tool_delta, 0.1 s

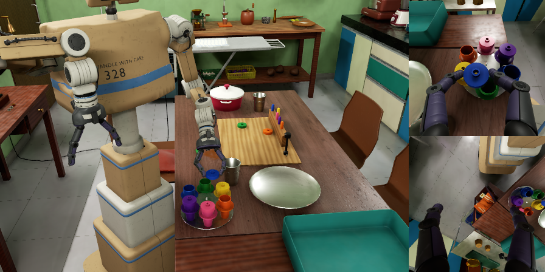R -322 521 883, 0 100 0, 74 0 68, 126, tips 0 -74 146, 0 74 147. L 12 751 1099, 10 61 -78, -99 0 -13, 45, tips 0 29 146, 0 -32 146. Base. Camera 882, -1 48 88, 100 2 0

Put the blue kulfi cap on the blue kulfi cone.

R500500500 L510542518485499511485t500486496i500520495
